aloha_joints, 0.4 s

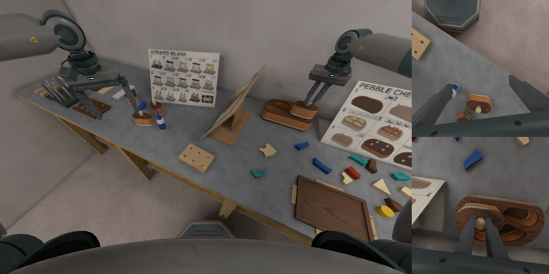R joints 102 54 -106 71 -81 87 -138, 680 -508 151, -1 0 -100, 45 89 0, 20. L joints 117 58 -109 113 -76 88 -113, 536 341 218, 0 0 -100, -26 97 0, 125. Torso joints 741. Base. Head 0 52. Camera 131 0 580, 62 0 -79, 0 -100 0
[2.041, 1.015, -1.908, 1.969, -1.321, 1.541, -1.969, 0.98, 1.785, 0.940, -1.850, 1.234, -1.419, 1.516, -2.401, 0.16, 0.741, 0.000, 0.000, 0.000, 0.000, 0.902]

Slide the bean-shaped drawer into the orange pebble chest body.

[2.041, 1.015, -1.908, 1.969, -1.321, 1.541, -1.969, 0.98, 1.770, 0.941, -1.851, 1.235, -1.423, 1.500, -2.400, 0.00, 0.741, 0.000, 0.000, 0.000, -0.001, 0.901]
